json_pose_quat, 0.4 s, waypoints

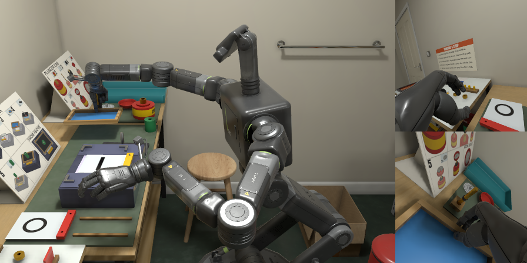R 590 -585 108, 2 11 -99, -13 -98 -11, 8, tips 16 37 126, 21 60 127, 3 59 126, -10 40 66, -21 39 60. L 604 224 178, 72 -18 -67, -65 -51 -56, 32, tips 15 -24 124, 24 -70 125, 6 -71 125, -10 -41 66, -21 -39 60. Base. Camera 511 1217 831, -20 -88 -44, -97 22 0
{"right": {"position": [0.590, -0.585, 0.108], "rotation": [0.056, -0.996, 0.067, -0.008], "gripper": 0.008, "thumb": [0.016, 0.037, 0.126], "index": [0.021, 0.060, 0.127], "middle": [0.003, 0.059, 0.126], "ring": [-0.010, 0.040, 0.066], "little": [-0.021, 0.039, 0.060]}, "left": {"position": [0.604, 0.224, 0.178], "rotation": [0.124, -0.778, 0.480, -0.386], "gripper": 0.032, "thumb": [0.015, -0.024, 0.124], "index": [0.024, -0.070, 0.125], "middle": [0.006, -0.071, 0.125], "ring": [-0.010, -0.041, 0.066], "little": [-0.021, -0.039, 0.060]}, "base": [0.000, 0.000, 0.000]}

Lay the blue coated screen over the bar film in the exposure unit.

{"right": {"position": [0.590, -0.586, 0.154], "rotation": [0.057, -0.996, 0.068, -0.007], "gripper": 0.000, "thumb": [0.016, 0.062, 0.116], "index": [0.020, 0.049, 0.124], "middle": [0.004, 0.049, 0.121], "ring": [-0.010, 0.041, 0.067], "little": [-0.021, 0.038, 0.060]}, "left": {"position": [0.604, 0.224, 0.177], "index": [0.023, -0.070, 0.125], "middle": [0.006, -0.070, 0.125], "ring": [-0.010, -0.040, 0.065]}}
